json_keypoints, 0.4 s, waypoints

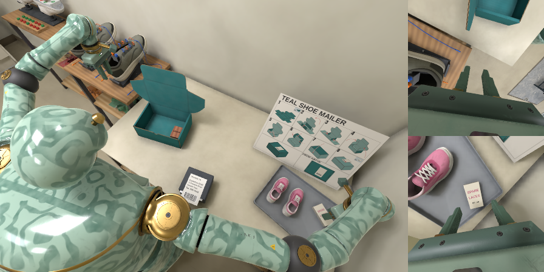R 328 -785 94, 7 -10 -99, 59 -80 12, 68. L 587 285 265, -1 0 -100, -100 2 1, 28. Base. Camera 70 -334 840, 50 15 -85, 30 -95 1
{"right": {"points": [320.4, -773.6, 212.8, 302.3, -750.3, 88.4, 354.3, -820.5, 98.8]}, "left": {"points": [588.7, 284.8, 385.2, 563.3, 285.4, 265.4, 611.6, 284.6, 265.0]}, "base": [0.0, 0.0, 0.000]}

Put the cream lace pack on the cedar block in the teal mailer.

{"right": {"points": [323.0, -774.1, 144.9, 304.6, -750.7, 20.6, 356.7, -820.9, 30.9]}, "left": {"points": [588.5, 284.6, 385.2, 563.1, 285.1, 265.5, 611.4, 284.4, 265.0]}, "base": [0.0, -0.1, -0.001]}
